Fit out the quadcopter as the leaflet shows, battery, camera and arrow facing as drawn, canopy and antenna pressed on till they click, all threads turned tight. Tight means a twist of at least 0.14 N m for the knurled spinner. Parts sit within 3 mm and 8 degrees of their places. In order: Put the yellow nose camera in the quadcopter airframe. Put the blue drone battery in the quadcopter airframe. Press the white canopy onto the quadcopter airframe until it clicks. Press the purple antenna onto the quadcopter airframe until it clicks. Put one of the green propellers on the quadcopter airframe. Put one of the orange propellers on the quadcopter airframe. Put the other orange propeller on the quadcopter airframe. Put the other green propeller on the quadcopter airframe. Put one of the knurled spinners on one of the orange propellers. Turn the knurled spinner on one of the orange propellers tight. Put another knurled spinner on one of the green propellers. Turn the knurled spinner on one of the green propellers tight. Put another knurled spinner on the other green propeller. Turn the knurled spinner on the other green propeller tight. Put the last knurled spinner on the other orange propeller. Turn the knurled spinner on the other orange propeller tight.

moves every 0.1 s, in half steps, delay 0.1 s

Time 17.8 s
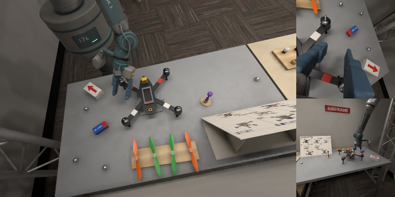C562 R443639332461581456411479540051e440500390

R440516450523540477500
R441516449522536470500
R443516448520534467500
R445516447516532465500
R447520448512530462500
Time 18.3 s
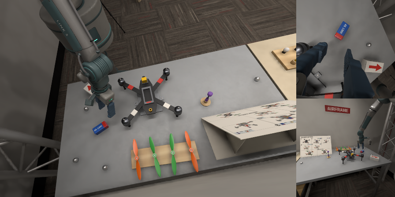C562 R427644317472595488426486566051e421504374

R452526452509528464500
R458536457505522469500
R474542472502514480500
R486542488501508490500
R496532498
